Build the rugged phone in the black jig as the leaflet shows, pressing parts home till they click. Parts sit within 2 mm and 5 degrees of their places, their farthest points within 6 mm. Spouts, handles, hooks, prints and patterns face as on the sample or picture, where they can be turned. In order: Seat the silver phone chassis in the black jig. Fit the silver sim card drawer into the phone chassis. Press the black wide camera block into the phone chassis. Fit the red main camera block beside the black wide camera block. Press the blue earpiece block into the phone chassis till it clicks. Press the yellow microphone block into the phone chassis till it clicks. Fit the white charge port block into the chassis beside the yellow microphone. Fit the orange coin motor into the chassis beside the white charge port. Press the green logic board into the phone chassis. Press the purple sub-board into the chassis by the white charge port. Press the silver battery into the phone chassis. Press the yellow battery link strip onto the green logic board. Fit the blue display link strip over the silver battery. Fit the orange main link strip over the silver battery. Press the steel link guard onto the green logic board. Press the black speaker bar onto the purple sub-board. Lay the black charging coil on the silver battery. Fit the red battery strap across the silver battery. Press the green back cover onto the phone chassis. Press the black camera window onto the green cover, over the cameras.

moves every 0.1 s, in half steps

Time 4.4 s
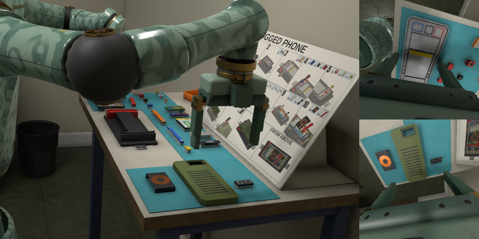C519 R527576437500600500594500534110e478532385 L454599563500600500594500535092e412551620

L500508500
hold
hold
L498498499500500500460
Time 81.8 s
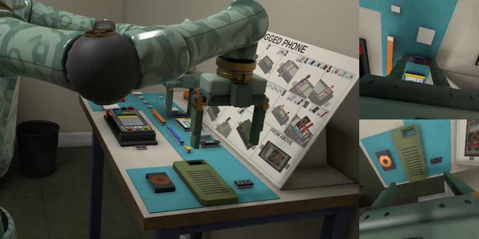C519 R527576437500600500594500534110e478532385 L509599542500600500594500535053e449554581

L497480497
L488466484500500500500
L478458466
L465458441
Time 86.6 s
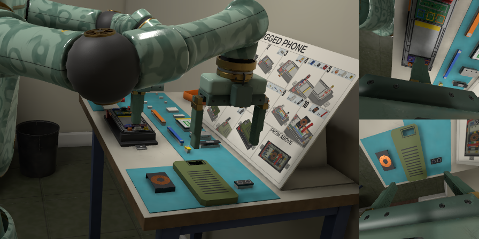C519 R527576437500600500594500534110e478532385 L482591496500600500594500535000e456545563

L500510500e498516499
L497512501
L497512501
L498516499
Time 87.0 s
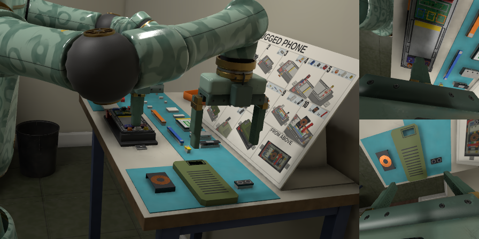C519 R527576437500600500594500534110e478532385 L482593496501600500594500535000e456547563

L498522499
L500526500
L500530500
L497530501
hold
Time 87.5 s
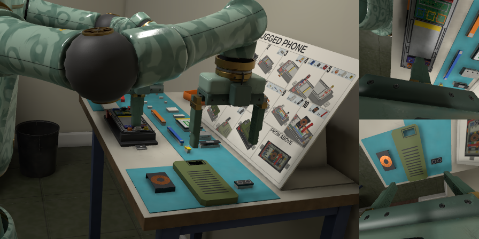C519 R526576437500600500594500534110e478532385 L482593496501600500594499535000e456547563

hold
hold
L498516499
L498502499
L498486499
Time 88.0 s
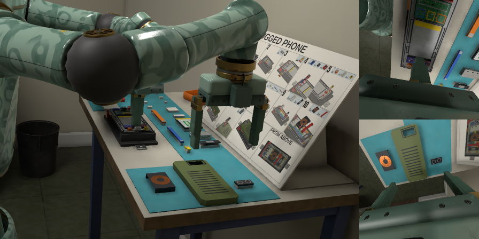C519 R527576437500600500594500534110e478532385 L482593496500600500594500535000e456547563

L501472503
L519470517
L541482536500500500540
L562492553500500500540e495508515
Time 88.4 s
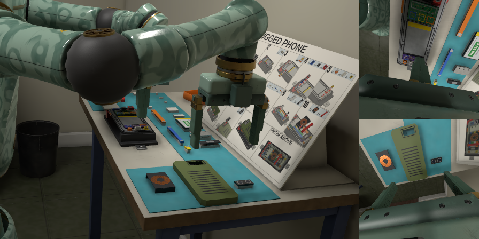C519 R527576437500600500594500534110e478532385 L486588500500600500594500535012e456543565

L577500564500500500540
L579506568500500500528
L581512569
L579520568
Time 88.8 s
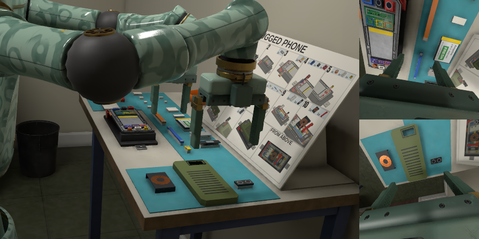C519 R527576437500600500594500534110e478532385 L504589514499600500594501535068e455546567

L572524560
L551524542
L529520524
L512512512
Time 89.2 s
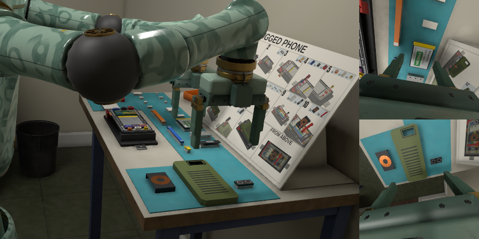C519 R527576437500600500594500534110e478532385 L515594524499600500594501535068e455548564

hold
hold
hold
L498508499
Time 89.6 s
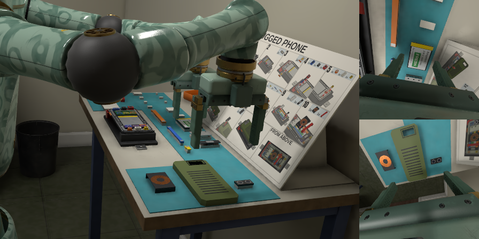C519 R527576437500600500594500534110e478532385 L515595525500600500594500535068e455549564

L498516499
L500518500
L500514500
L498510499
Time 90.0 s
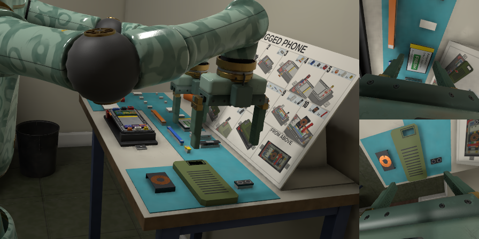C519 R527576437500600500594500534110e478532385 L516598525500600500594500535068e455551563

L498506499
hold
hold
L500498500500500500460
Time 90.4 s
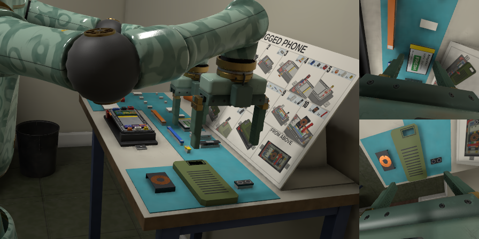C519 R527576437500600500594500534110e478532385 L515599525500600500594500535068e455551563

L500498500500500500460
L498498499501500498460
L498500499501500498490
L497498501500500500490
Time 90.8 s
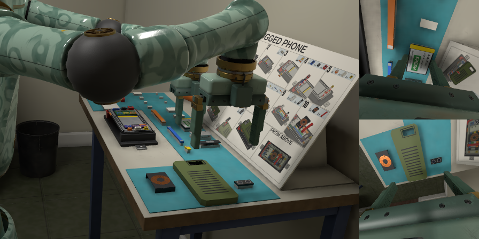C519 R527576437500600500594500534110e478532385 L516599525501600500594499535051e455551564

L499490502500500500490
L498480499500500500500
L484466493
L466454483
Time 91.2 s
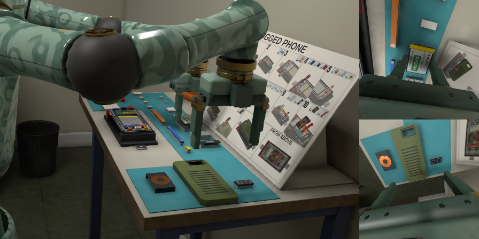C519 R527576437500600500594500534110e478532385 L514595524500600500594500535051e455549565

L440454472
L415464460
L402478455
L400490454e495492522
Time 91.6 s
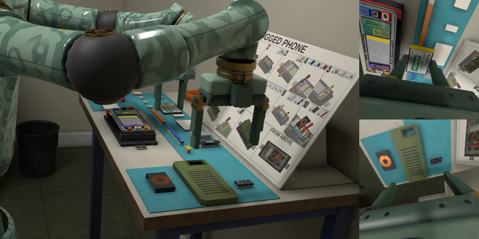C519 R527576437500600500594500534110e478532385 L498588516501600500594499535051e454545572

L402500455e497498512
L409510458e500500504
L433514468e500504500
L459516480
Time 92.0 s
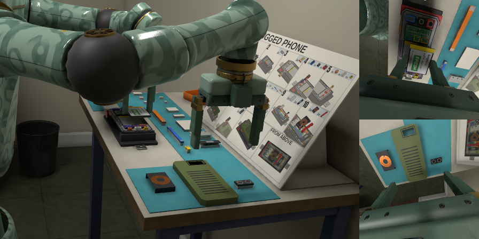C519 R527576437500600500594500534110e478532385 L481589508501600500594499535051e453545574

L481510489
hold
hold
hold
L497504501
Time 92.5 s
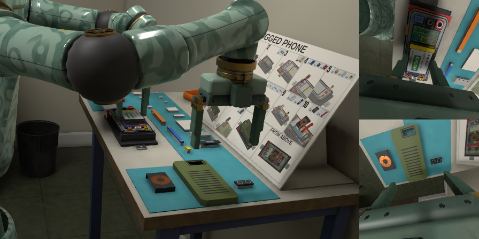C519 R527576437500600500594500534110e478532385 L478591506500600500594500535051e453546573

L500512500
L500514500499500502500
L498510499
L499508502
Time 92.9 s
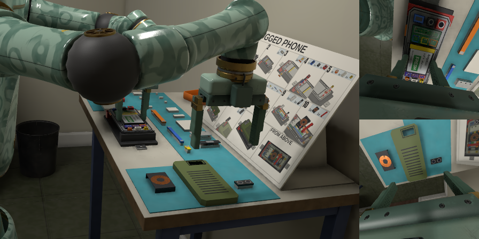C519 R527576437500600500594500534110e478532385 L478593506499600500594501535051e453548573

L500510500
L500516500
L500520500
L500524500
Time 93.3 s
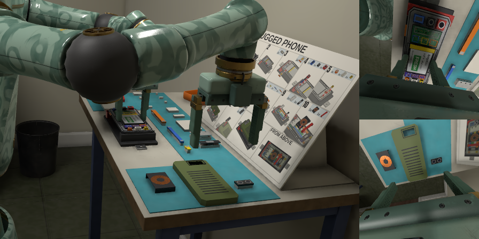C519 R526576437500600500594500534110e478532385 L478594506500600500594500535051e453549573

L500528500
hold
hold
L500514500
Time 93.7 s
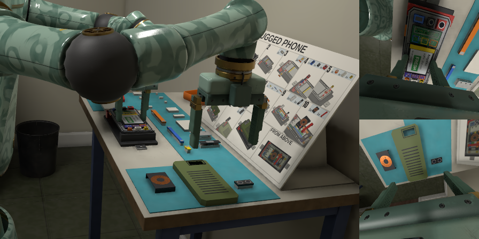C519 R526576437500600500594500534110e478532385 L478594506500600500594500535051e453549573

L500504500500500500510
L500502500500500500507
hold
L496502498
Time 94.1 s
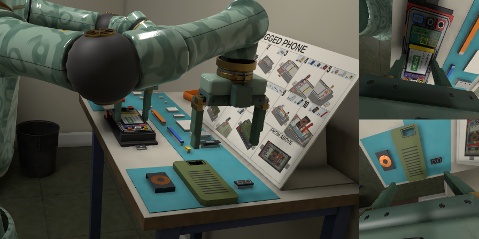C519 R527576437500600500594500534110e478532385 L478594507500600500594500535058e453548574

R499498502500500500460 L498500499
R496500514500500500460 L498488499
R489502530500500500460 L497474503500498500500
R480510559500500500460 L494468524500488500500
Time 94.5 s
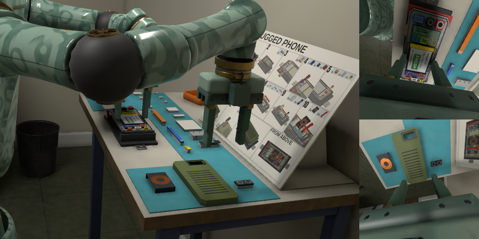C519 R526576440500600500594500534055e479532386 L478591507500600500593500536058e453546574

R474518583500498500471 L492468549500476500500e486474546
R471526596 L488470576500464500500e474474569
R468532597500500500500 L485472594500458500500e463470584
R469538596 L482476601499454502500e454470589
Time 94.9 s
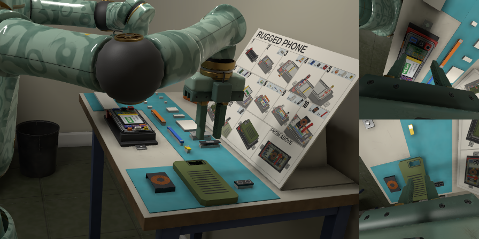C519 R520582459500600499594500535026e486535396 L476585522500600500582500557058e448540588

R471540594 L483480602499454502500e447474586
R472542593 L484482605500454500500e438476582
R472542584 L483482604502454501500e434478576
R480532561 L483484604502454501500e433482567
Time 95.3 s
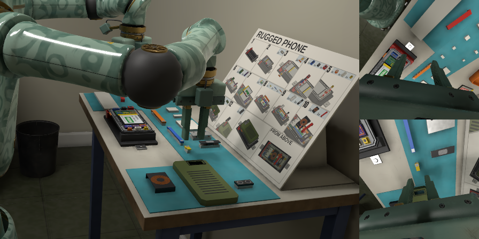C519 R514591479500600499594500534026e493541410 L472581544500600499558500582058e435534606

R488522536 L484486605502454501500
R494510515 L484486605500454500500
L483488604500454500500
L483490604502454501500
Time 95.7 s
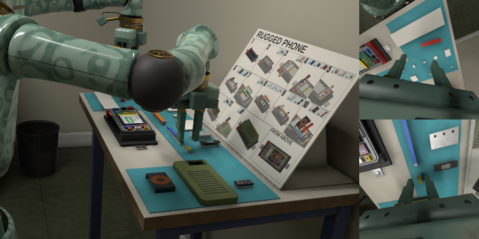C519 R512594484500600499594500534026e494543414 L469578567501600499526501597058e418532618

R500498500 L483492602501454503500
L484492600500454500500
L485494594500454500500
L489496569502462501500
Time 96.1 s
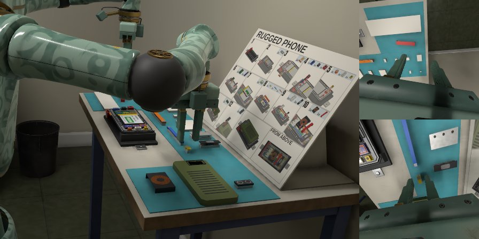C519 R512594484500600500594500534026e494543414 L466576588501600499492501600058e403531625

L494498543502470501500
L496498520502482501500
L498498505
hold
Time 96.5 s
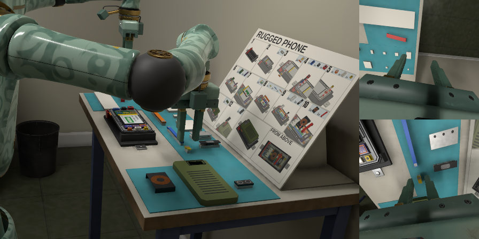C519 R512594484500600500594500534026e494543414 L465576594500600500477500597058e400530626

hold
R499508497
R500516496
R499518497
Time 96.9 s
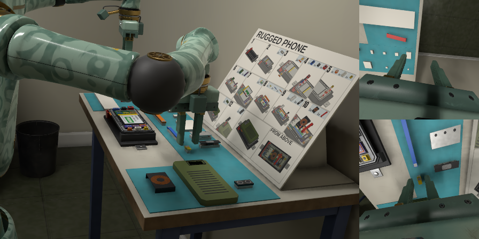C519 R513596483500600500594500534026e494544414 L465576594500600500477500597058e400530626

R500516500
R500510500
R498506499
R498502499
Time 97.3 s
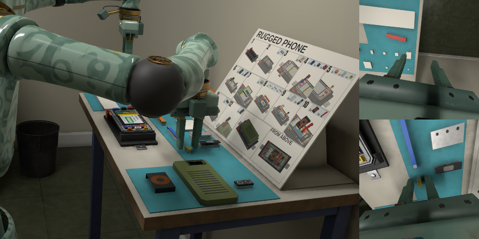C519 R512599483500600499594500534026e494545414 L465576594500600500477500597058e400530626

hold
R500498500499500502474
hold
hold
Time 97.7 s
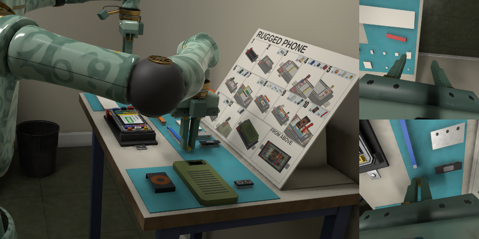C519 R513598483499600499594501534009e494545414 L465576594500600500477500597058e400530626

hold
hold
R498490499
R497480501
R486468511
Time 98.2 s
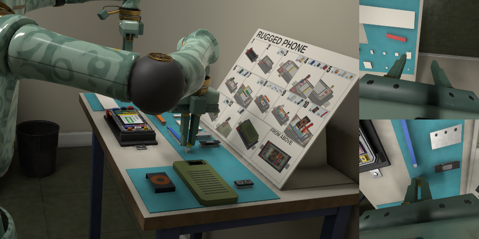C519 R512596484499600499594501534009e494544414 L465576594500600500477500597058e400530626

R470458524
R448458543
R433464558
R423476565500498500500
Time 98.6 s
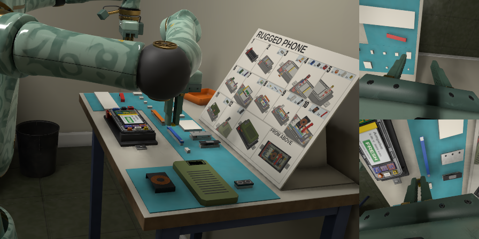C519 R501588494500600499594501535009e496540421 L465576594500600500477500597058e400530626

R420484567e510506566
R419492569e507512573
R422498568e503512578
R423504566e498514578
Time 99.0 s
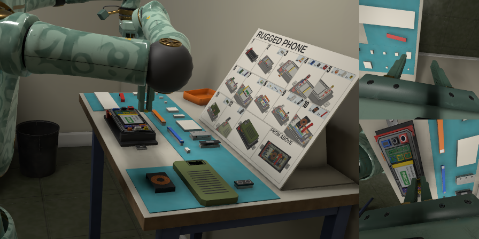C519 R483586508500600499594501535009e497541437 L465576594500600500477500597058e400530626

R428510560
R448512545
R469512526
R487508510
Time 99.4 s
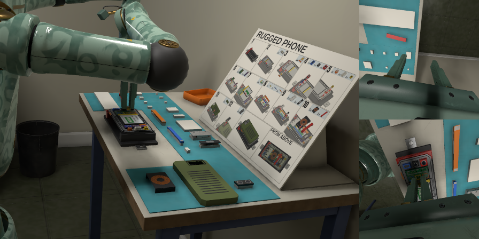C519 R474589517500600499594501535009e496544449 L465576594500600500477500597058e400530626

hold
hold
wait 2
R498506499
R498512499
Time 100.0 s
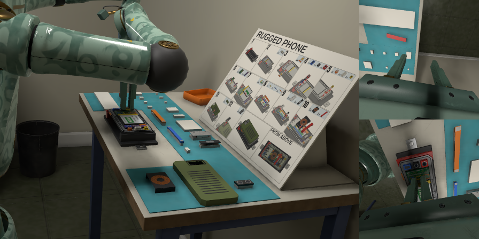C519 R474590517500600499594501535009e496545449 L465576594500600500477500597058e400530626

R498512499
R500510500
R500510500
R498510499
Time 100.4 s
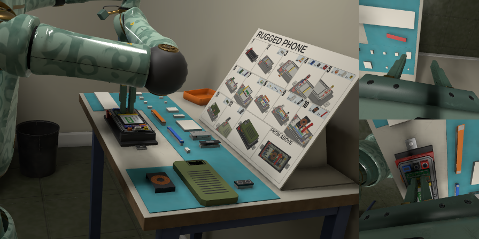C519 R474592517500600499594501535009e496546449 L465576594500600500477500597058e400530626

R498514499
R500518500
R500524500
R500528500
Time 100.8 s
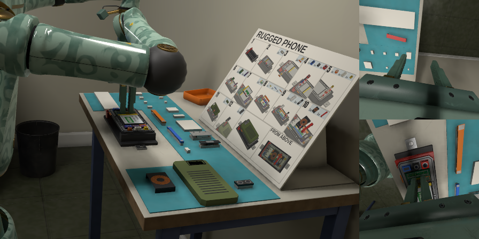C519 R474592517500600499594500535009e496546449 L464576594500600500477500597058e400530626

hold
hold
R500516500
R500504500500500500510 L502500501
R500502500500500500507
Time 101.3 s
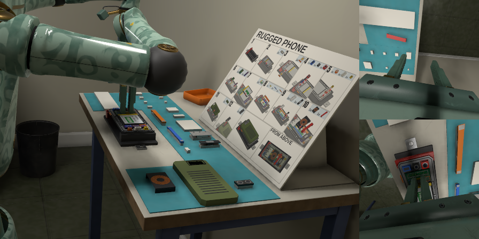C519 R474592517500600499594501535010e496546449 L465576594500600500477500597058e400530626

hold
hold
R498500499
R497488501
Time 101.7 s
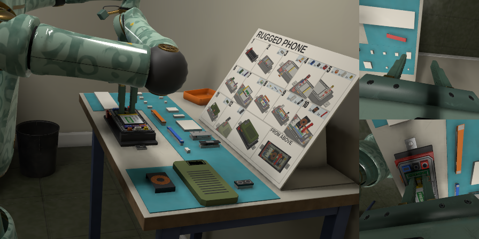C519 R474592517500600499594500535016e496546449 L465576594500600500477500597058e400530626

R501476498
R519474491
R539482480500500500508
R559492471e505494459
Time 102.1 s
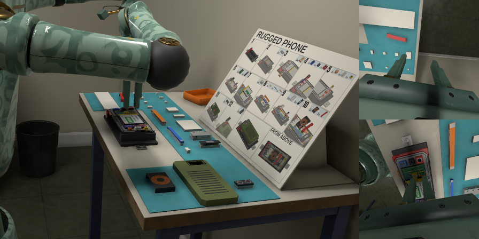C519 R478588515500600499594500535017e497542446 L465576594500600500477500597058e400530626

R574500465e504498451
R580506463
R578512462
R574518465
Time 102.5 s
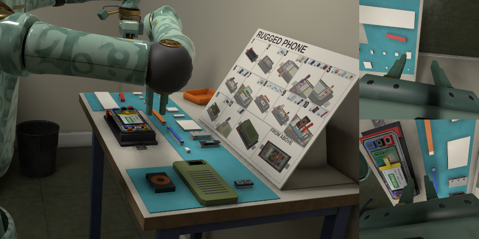C519 R494589507499600499594501535024e497542436 L465576594500600500477500597058e400530626

R569522467
R547524477
R525520487
R509510495
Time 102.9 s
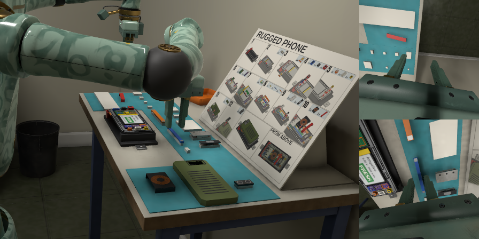C519 R505594503499600499594501535024e497543431 L465576594500600500477500597058e400530626

hold
hold
R498506499
R498514499
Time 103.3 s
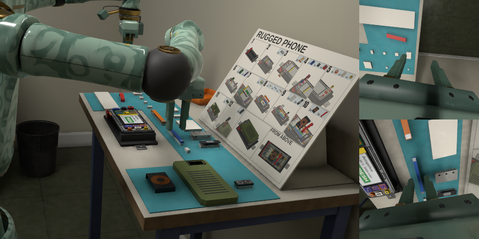C519 R505595502500600499594501535024e497544431 L465576594500600500477500597058e400530626

R498516499
R498512499
R500508500
R500506500
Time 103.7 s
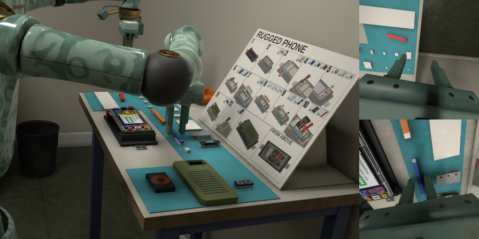C519 R506598502499600499594501535024e497545431 L465576594500600500477500597058e400530626

hold
hold
R498498499500500500476
hold
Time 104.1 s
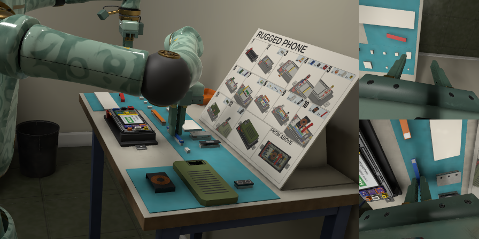C519 R505598502499600499594501535007e497546431 L465576594500600500477500597058e400530626

hold
hold
R500498500
R500490500
R498480499
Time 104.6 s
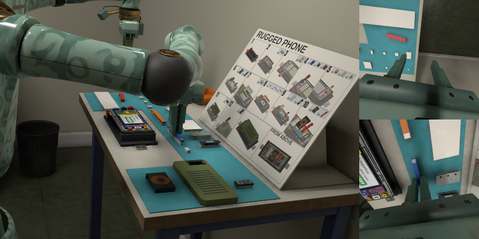C519 R506597502499600499594501535007e497545431 L465576594500600500477500597058e400530626

R487468501
R473458501
R450456504
R430462506e500494504
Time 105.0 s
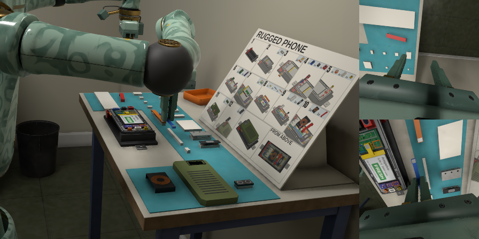C519 R498589503500600499594500535007e497541431 L465576594500600500477500597058e400530626

R417472505
R412486505
R414500506
R419508506
